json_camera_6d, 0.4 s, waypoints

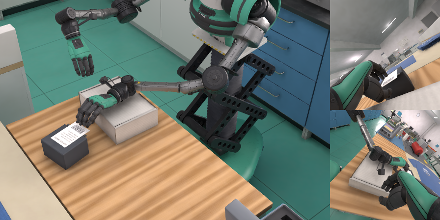R -301 -157 1778, 8 75 65, 46 55 -70, 20, tips 15 29 124, 21 64 126, 4 64 126, -12 64 122, -27 67 109. L -289 44 1624, -49 87 -4, 42 27 87, 35, tips 15 -22 124, 21 -72 125, 4 -72 126, -12 -72 122, -27 -74 109. Base. Camera 1144, 0 -77 -63
{"right": {"position": [-0.301, -0.157, 1.778], "rotation": [0.887, -0.352, 0.300, 0.456, 0.553, -0.697], "gripper": 0.020, "thumb": [0.015, 0.029, 0.124], "index": [0.021, 0.064, 0.126], "middle": [0.004, 0.064, 0.126], "ring": [-0.012, 0.064, 0.122], "little": [-0.027, 0.067, 0.109]}, "left": {"position": [-0.289, 0.044, 1.624], "rotation": [-0.766, -0.411, 0.495, 0.415, 0.271, 0.868], "gripper": 0.035, "thumb": [0.015, -0.022, 0.124], "index": [0.021, -0.072, 0.125], "middle": [0.004, -0.072, 0.126], "ring": [-0.012, -0.072, 0.122], "little": [-0.027, -0.074, 0.109]}, "base": [0.000, 0.000, 0.000]}

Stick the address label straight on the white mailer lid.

{"right": {"position": [-0.301, -0.156, 1.778], "rotation": [0.886, -0.352, 0.301, 0.456, 0.555, -0.695], "gripper": 0.020, "thumb": [0.015, 0.029, 0.125], "index": [0.021, 0.064, 0.126], "middle": [0.004, 0.064, 0.125], "ring": [-0.012, 0.064, 0.122], "little": [-0.027, 0.067, 0.109]}, "left": {"position": [-0.305, 0.060, 1.611], "rotation": [-0.765, -0.413, 0.494, 0.415, 0.271, 0.869], "gripper": 0.035, "thumb": [0.015, -0.022, 0.125], "index": [0.021, -0.072, 0.125], "middle": [0.004, -0.072, 0.126], "ring": [-0.012, -0.072, 0.122], "little": [-0.027, -0.074, 0.109]}, "base": [0.000, 0.000, 0.000]}
